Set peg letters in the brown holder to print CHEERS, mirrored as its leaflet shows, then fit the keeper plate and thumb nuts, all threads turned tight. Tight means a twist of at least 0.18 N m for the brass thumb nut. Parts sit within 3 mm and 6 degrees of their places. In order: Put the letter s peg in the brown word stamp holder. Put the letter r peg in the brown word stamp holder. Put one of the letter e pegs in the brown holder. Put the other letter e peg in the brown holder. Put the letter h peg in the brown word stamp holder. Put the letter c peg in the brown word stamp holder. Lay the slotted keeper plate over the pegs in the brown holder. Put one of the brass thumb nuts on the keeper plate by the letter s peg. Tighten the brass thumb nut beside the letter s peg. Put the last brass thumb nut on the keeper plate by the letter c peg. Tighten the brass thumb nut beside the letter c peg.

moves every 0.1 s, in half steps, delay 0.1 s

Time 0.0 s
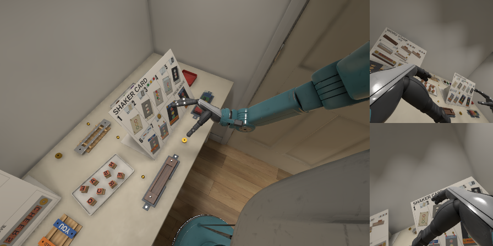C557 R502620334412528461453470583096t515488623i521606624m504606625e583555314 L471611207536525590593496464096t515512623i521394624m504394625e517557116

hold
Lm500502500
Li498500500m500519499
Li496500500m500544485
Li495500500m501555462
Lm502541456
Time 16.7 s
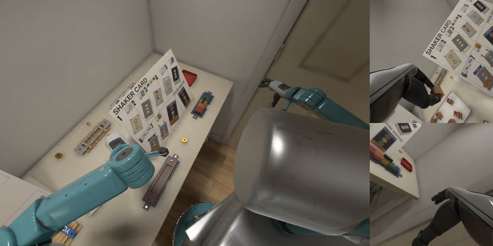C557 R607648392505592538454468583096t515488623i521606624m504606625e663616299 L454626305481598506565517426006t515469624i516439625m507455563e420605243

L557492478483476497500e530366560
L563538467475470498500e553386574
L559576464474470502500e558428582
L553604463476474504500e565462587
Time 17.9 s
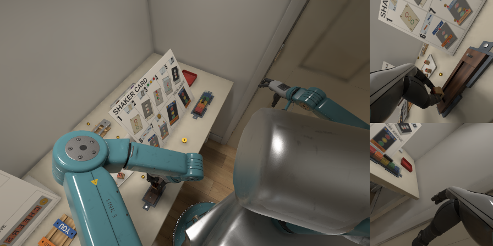C557 R607649392505592538454468583096t515488623i521606624m504606625e663615299 L479665289482592466589501454007t515469624i516439625m507455563e449584283

L500510500
hold
hold
hold
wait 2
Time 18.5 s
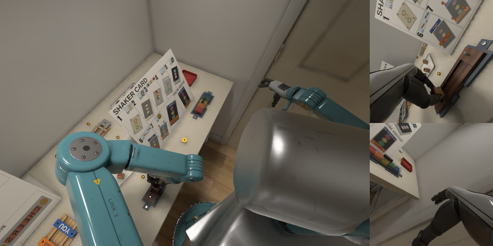C557 R607649392505592538454468583096t515488623i521606624m504606625e663615299 L479667289482592466589501455007t515469624i516439625m507455563e449586283

hold
L500500500502498502500
L499504496505498507500
L500506490506498511500
L500506488508498513500
L498506488509498515500
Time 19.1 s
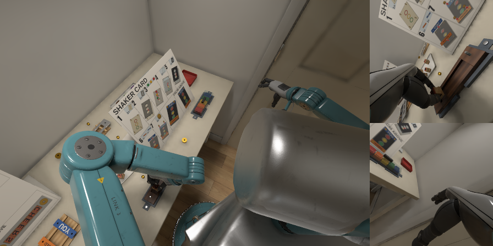C557 R607649392505592538454468583096t515488623i521606624m504606625e663615299 L479667288478592468589506456007t515469624i516439625m507455563e451587285

L498506490506498513500t502488496
L499508496
L500508498
L502504498
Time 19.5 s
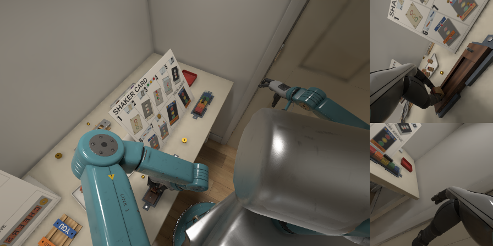C557 R607649392505592538454468583096t515488623i521606624m504606625e663615299 L478669286471592472589515457006t516469624i516439625m507455563e455590287

L502502500497500492500
L496504503491500481500
L490506504488500478500
L492508501491500481500
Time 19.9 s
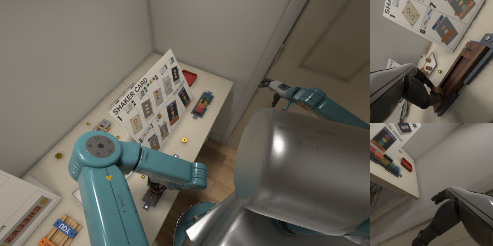C557 R607649392505592538454468583096t515488623i521606624m504606625e663615299 L478670286476592469590509457006t516468624i516439625m507455563e452589285

L494508501496500488500
L498508500
hold
L500502500
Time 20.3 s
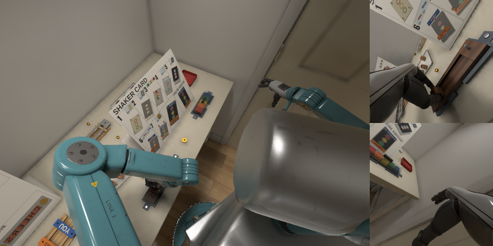C557 R607649392505592538454468583096t515488623i521606624m504606625e663615299 L477671286485593466590499457006t516469624i516439625m507455563e447589282

hold
hold
Lt501494499i501506499
Lt500499500i500500501
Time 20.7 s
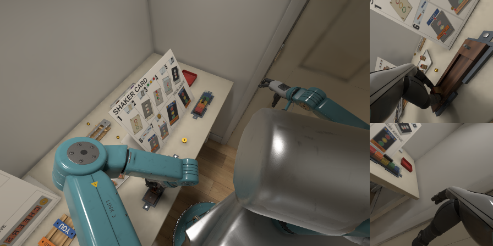C557 R607649392505592538454468583096t515488623i521606624m504606625e663615299 L477672286485593466590499457006t516469624i516439625m507455563e447589282

L500498498t500501500i500499500
Lt500501499i500498499
L500500500t500502500i500498499
L500496502t500503500i500497500
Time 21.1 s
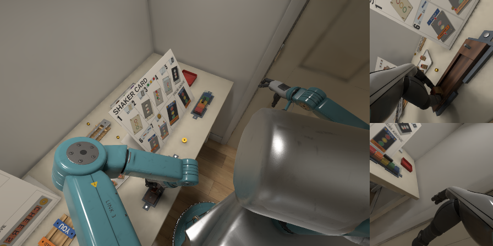C557 R607649392505592538454468583096t515488623i521606624m504606625e663615299 L477671286485593466590499457009t516470624i516437625m507455563e447589282

L498472502500502500500t500503500
L495442509502508498500t500502500i500497500m500502503e489450486
L488416526505524493500m500502507e474420466
L481400546508538488500m500502507
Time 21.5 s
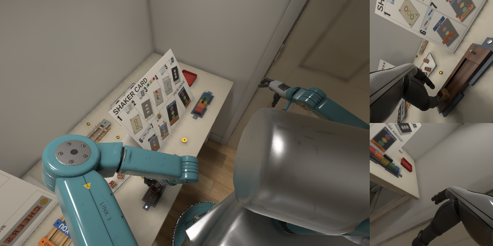C557 R607649392505592538454468583096t515488623i521606624m504606625e663615299 L477663288485593467588498453013t516473624i516434625m507456565e446584280

L474394561512550486500m499500506
L471396570514558486500m500500502
L469398572514564488500i499500500m500500502
L467400570514566489500m500500502e451464390
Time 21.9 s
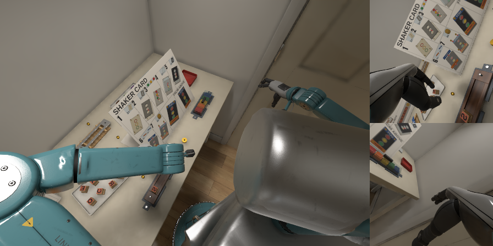C557 R607649392505592538454468583096t515488623i521606624m504606625e663615299 L471641301485597481564496423014t516474624i516433625m506457571e435567264

L466412562513568494500
L464430555513570496500t499500500m500499502
L462462539512572500500
L460500517509570503500
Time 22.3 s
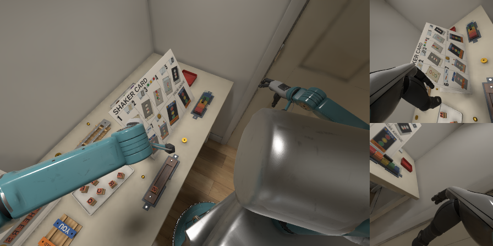C557 R607649392505592538454468583096t515488623i521606624m504606625e663616299 L464624315484599499519502402014t515474624i515432625m507457573e425563243

L459550485505568507500e466560418
L457588459504564510500e471566410
L453602439504558512500
L447598428504550512500
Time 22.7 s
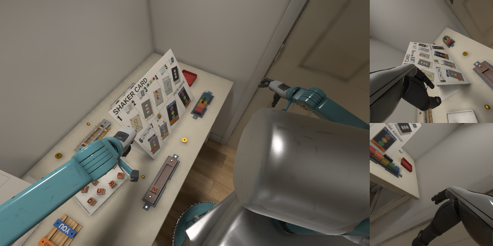C557 R607649392505592538454468583096t515488623i521606624m504606625e663616299 L455636311481598511471505404014t515474624i515432625m507457574e418575225

L442590420502544514500
L440582419505542515500
L441574423505538517500
L446566432503530516500
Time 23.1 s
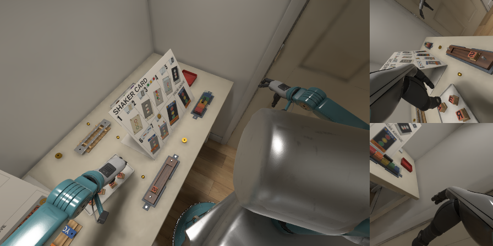C557 R607649392505592538454468583096t515488623i521606624m504606625e663616299 L443654295476595521442504419014t515474624i515432625m507457574e418588203

L464554453502520512500
L482544477501512506500
L492530489
L495518495498502502500
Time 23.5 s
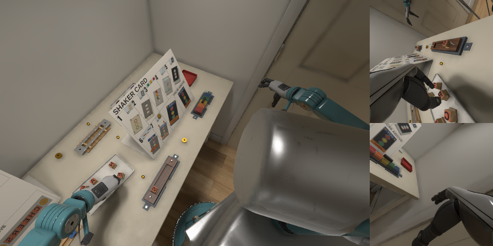C557 R607649392505592538454468583096t515488623i521606624m504606625e663616299 L436665286473593526432501427014t515474624i515432625m507457574e422593192

L497510496
hold
L500502500
hold
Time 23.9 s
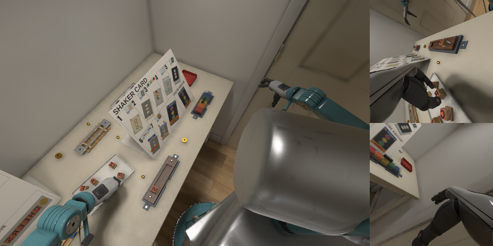C557 R607649392505592538454468583096t515488623i521606624m504606625e663616299 L436667286472593526432500427014t515474624i515432625m507457574e422594192

hold
L499504508
L497510519e492502524
L497518521500502500500e492510524
L498524514e493512521
